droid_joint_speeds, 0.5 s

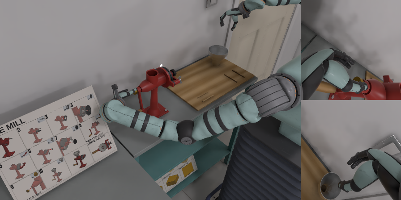R joints 91 74 -76 112 -134 71 -142, 541 -207 1112, 10 0 -99, 98 16 10, 44, tips 12 11 104, 20 68 105, 5 67 105. L joints 35 30 42 64 108 -119 82, 542 410 1002, 13 -99 -9, -81 -15 57, 51, tips 18 -4 104, 20 -69 105, 5 -68 105. Torso joints 291. Base. Camera -228 931 1779, 58 -47 -67, -63 -77 0

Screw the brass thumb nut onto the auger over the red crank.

[0.00, 0.00, 0.00, -0.01, 0.00, 0.00, -0.01, 0.46, 0.000, 0.000, 0.000, 0.000, 0.000, 0.000, 0.000, 0.000, 0.000, 0.00, -0.04, 0.06, -0.04, -0.05, -0.01, -0.07, 0.53, -0.010, -0.009, -0.001, 0.000, 0.000, 0.000, 0.000, 0.000, 0.000, -0.001, 0.000, 0.000, 0.000]
